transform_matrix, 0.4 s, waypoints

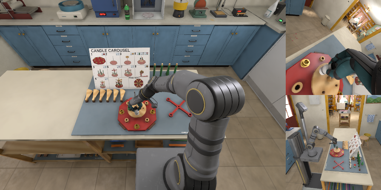R 381 199 127, 0 -3 -100, -3 100 -3, 12, tips 13 26 104, 20 50 105, 5 51 105. Base. Head 0 52. Camera 15 159 721, 62 0 -78, 0 -100 0
matrix: -1.000 -0.030 -0.003 0.381 -0.030 0.999 -0.030 0.199 0.004 -0.030 -1.000 0.127; gripper: 0.012; thumb: 0.013 0.026 0.104; index: 0.020 0.050 0.105; middle: 0.005 0.051 0.105
base: 0.000 0.000 0.000
head: 0.002 0.901

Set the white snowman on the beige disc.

matrix: -0.997 -0.030 0.070 0.381 -0.027 0.998 0.048 0.199 -0.071 0.046 -0.996 0.113; gripper: 0.000; thumb: 0.014 0.034 0.102; index: 0.019 0.047 0.104; middle: 0.005 0.046 0.103
head: 0.000 0.900
